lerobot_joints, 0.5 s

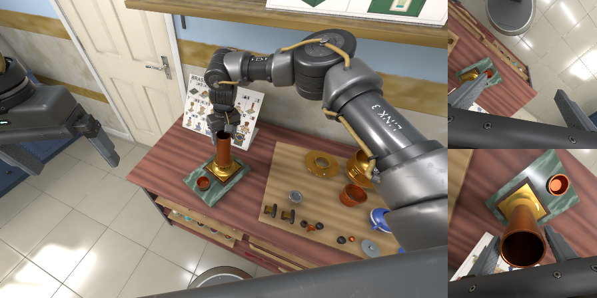R joints 98 3 -113 68 -72 16 141, 601 -74 1028, 0 0 -100, -28 96 0, 69. L joints 143 36 -96 138 -72 48 -163, 325 207 1302, 0 0 -100, 0 100 0, 110. Torso joints 844. Camera 127 -11 1535, 64 -9 -77, -13 -99 0
{"right_j1.pos": 98.2, "right_j2.pos": 2.6, "right_j3.pos": -112.8, "right_j4.pos": 68.2, "right_j5.pos": -71.8, "right_j6.pos": 15.8, "right_j7.pos": 140.6, "right_grip.pos": 63, "left_j1.pos": 143.3, "left_j2.pos": 36.0, "left_j3.pos": -95.6, "left_j4.pos": 137.8, "left_j5.pos": -72.2, "left_j6.pos": 47.7, "left_j7.pos": -162.5, "left_grip.pos": 100, "t1.pos": 843.7}

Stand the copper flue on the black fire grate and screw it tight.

{"right_j1.pos": 104.3, "right_j2.pos": -0.3, "right_j3.pos": -126.7, "right_j4.pos": 71.9, "right_j5.pos": -58.7, "right_j6.pos": 24.3, "right_j7.pos": 83.0, "right_grip.pos": 63, "left_j1.pos": 143.3, "left_j2.pos": 36.0, "left_j3.pos": -95.6, "left_j4.pos": 137.9, "left_j5.pos": -72.2, "left_j6.pos": 47.6, "left_j7.pos": -162.4, "left_grip.pos": 100, "t1.pos": 844.3}
